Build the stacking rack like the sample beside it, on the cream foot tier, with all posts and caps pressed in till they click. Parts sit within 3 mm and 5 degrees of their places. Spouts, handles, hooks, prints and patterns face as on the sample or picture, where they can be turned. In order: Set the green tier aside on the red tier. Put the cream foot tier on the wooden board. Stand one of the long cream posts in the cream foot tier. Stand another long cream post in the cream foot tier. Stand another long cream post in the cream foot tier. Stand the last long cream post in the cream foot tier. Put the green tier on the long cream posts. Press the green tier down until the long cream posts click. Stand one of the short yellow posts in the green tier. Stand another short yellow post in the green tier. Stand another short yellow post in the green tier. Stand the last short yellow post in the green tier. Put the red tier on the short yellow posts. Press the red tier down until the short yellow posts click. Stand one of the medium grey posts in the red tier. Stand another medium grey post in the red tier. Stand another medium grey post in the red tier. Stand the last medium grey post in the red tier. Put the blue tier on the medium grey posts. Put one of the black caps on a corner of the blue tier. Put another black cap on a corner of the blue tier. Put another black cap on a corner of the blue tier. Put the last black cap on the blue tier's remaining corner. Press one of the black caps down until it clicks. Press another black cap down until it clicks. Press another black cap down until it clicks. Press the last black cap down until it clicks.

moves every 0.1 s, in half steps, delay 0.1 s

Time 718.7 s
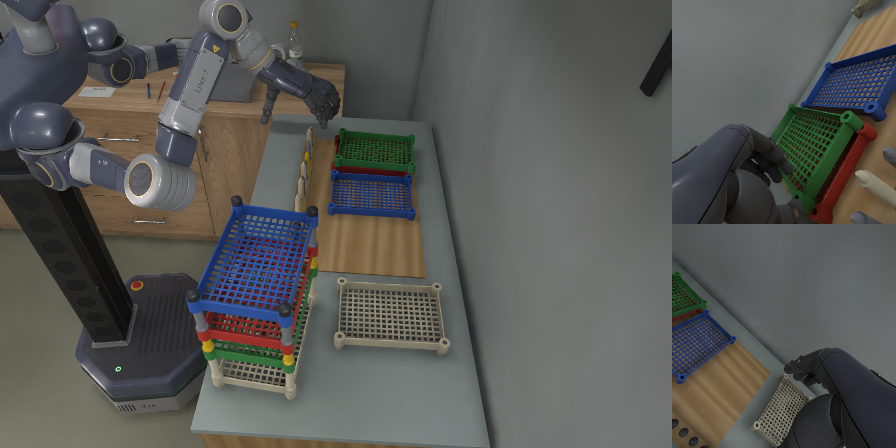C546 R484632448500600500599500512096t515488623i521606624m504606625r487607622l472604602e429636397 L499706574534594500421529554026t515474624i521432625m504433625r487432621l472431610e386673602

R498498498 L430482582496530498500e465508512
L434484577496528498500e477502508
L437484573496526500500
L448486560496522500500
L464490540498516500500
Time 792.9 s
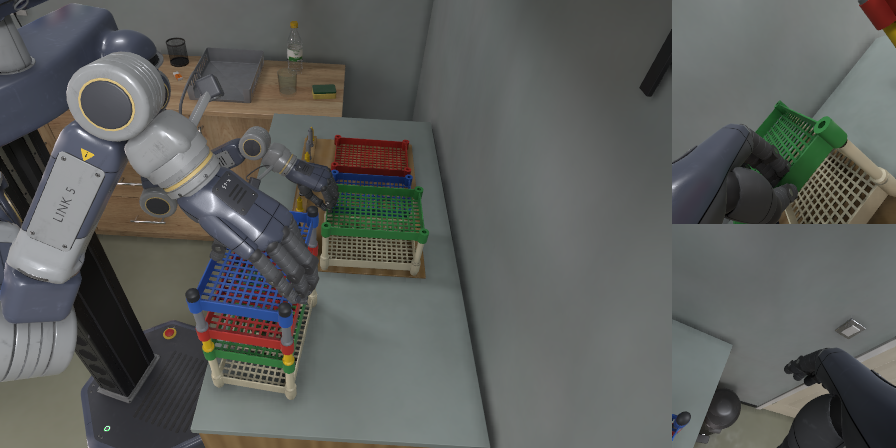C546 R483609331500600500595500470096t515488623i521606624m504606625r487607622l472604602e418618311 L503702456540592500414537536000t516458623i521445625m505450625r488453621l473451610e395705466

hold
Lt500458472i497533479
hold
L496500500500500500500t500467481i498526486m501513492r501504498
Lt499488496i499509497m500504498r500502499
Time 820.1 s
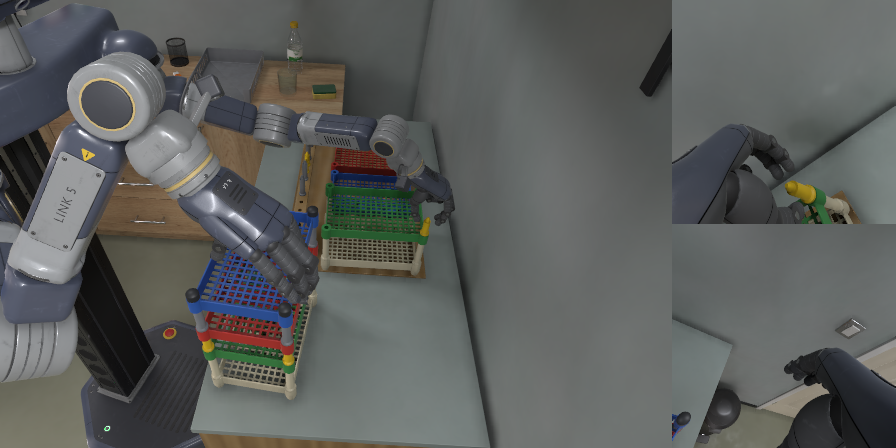C546 R483609331500600500595500470096t515488623i521606624m504606625r487607622l472604602e418618311 L562687434501600501400501506032t515477624i524430625m506430625r490460566l478460559e470656476

L471454535
L452478563
L440500581498506502500
L435514587498512502500e454548577
L433524587500512500500e445550574
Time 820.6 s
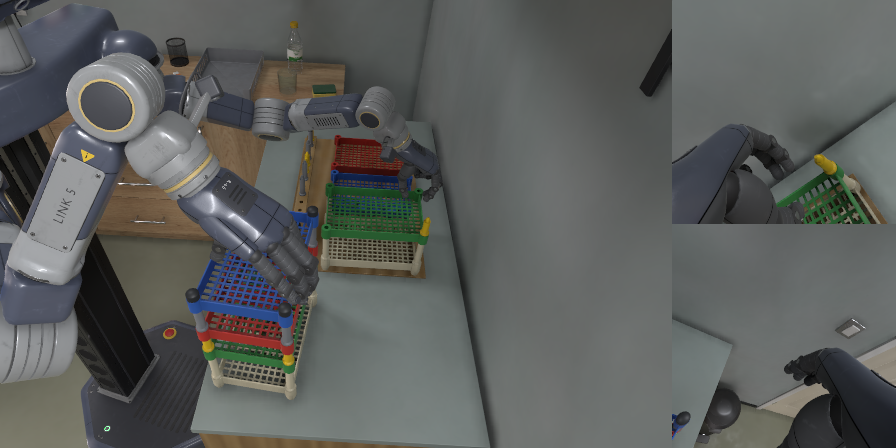C546 R483609330500600500595500470096t515488623i521606624m504606625r487607622l472604602e418618311 L554678443501600501400501506032t515477624i524430625m506430625r490460566l479461560e466659488

L432528585500512500500
L434530583500510502500
L434530585500508502500
L434530583500508502500
L436528585500510502500
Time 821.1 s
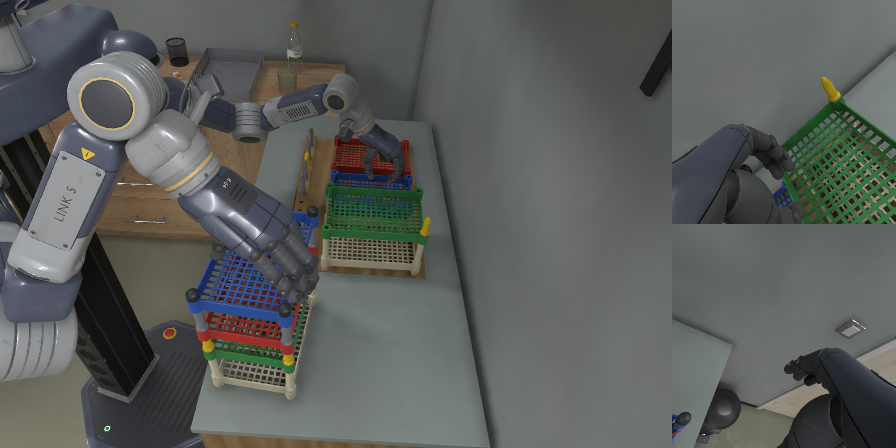C546 R483609331500600500595500470096t515488623i521606624m504606625r487607622l472604602e418618311 L535686469501600500402501517032t515477624i524430625m506430625r490460566l479461560e448674504

L436528585500510500500e429532530
L434528583500508500500e428530526
L434528583500508502500e431528515
L436528583500508502500e435526509
L436530583500508502500e438522504
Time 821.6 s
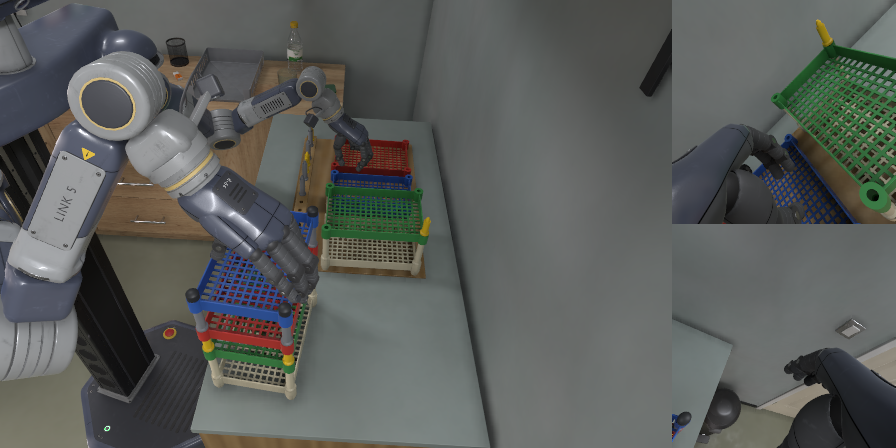C546 R483609331500600500595500470096t515488623i521606624m504606625r487607622l472604602e418618311 L517694493501600500403501526032t515477624i524430625m506430625r490460566l479461560e427684511

L436530583500508502500e442520502
L436528583500510500500e446514502
L436530583500512500500
L436534581500512500500
L438540579500510502500e474514487
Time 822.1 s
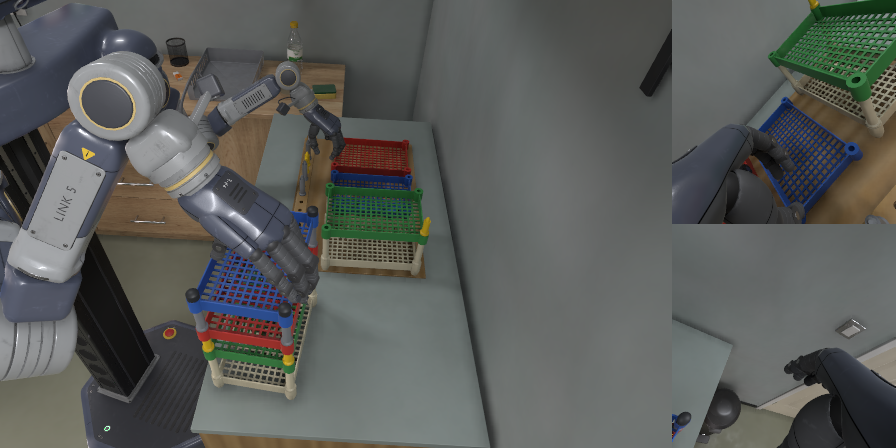C546 R483609331500600500595500470096t515488623i521606624m504606625r487607622l472604602e418618311 L499702516501600500406501534032t515477624i524430625m506430625r490460566l479461560e411689511

L445546570500506502500e487520475
L456550559e499522468
L472544537502502500500e505518469
L485532514
L492516503
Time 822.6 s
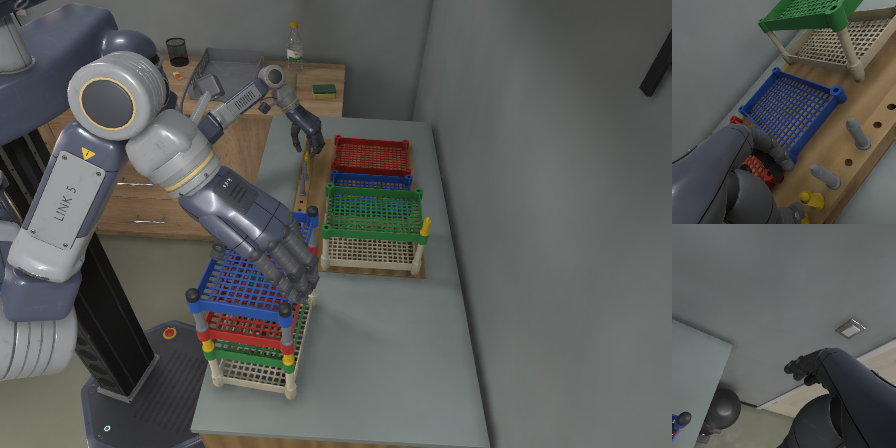C546 R483609331500600500595500470096t515488623i521606624m504606625r487607622l472604602e418618311 L486715533500600499408501539032t515477624i524430625m506430625r490460566l479461560e407694504

L496504500
hold
hold
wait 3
L500496498
hold
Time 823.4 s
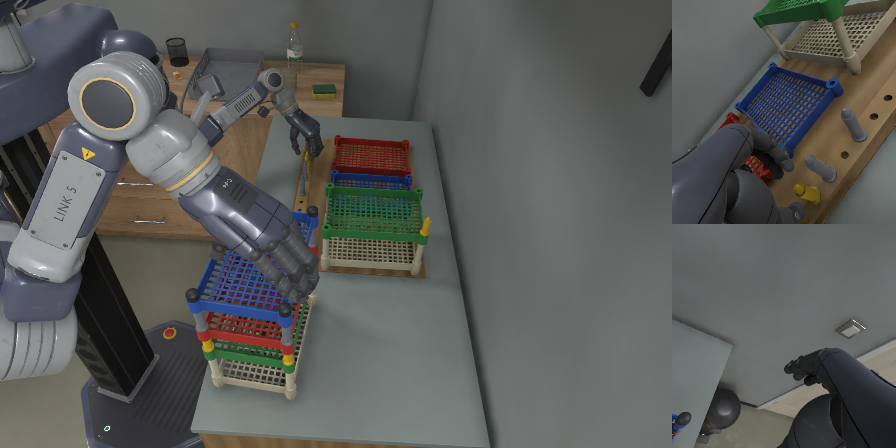C546 R483609331500600500595500470096t515488623i521606624m504606625r487607622l472604602e418618311 L486717533500600500408500539032t515477624i524430625m506430625r490460566l479461560e407695503

L498498498
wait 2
L498508498t500495500i500505500m500505500
L498520498
L500530500t500495500i500505500m500505500
L500534500t500496500i500505500m500505500
